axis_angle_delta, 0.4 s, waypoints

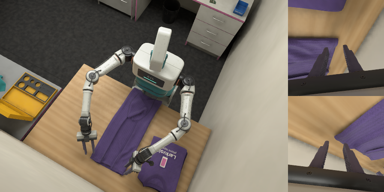R 747 -141 866, 51 36 -78, -58 82 0, 42. L 730 143 876, 45 -28 -85, 85 42 32, 42. Base. Camera 865 214 2456, -39 -13 -91, -47 88 8

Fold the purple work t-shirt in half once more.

right position: 0.0 0.0 0.0
left position: 0.9 0.1 -0.7; rotation: -0.61 0.19 0.77 28.0
base: 0.0 0.0 0.0
